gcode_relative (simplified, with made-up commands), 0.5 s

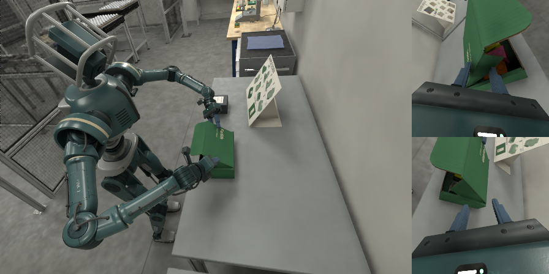R 491 -202 1056, 35 71 -61, 73 21 66, 52. L 501 87 999, 16 -85 -50, -62 31 -72, 42. Base. Camera 556 -701 1701, -10 71 -69, 99 3 -11

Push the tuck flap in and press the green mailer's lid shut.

T1 G91 G1 X-18.3 Y80.4 Z49.9 A-19.8 B1.1 C-17.4 S51.8
T2 G91 G1 X0.7 Y0.2 Z0.1 A0.0 B0.0 C0.0 S41.5
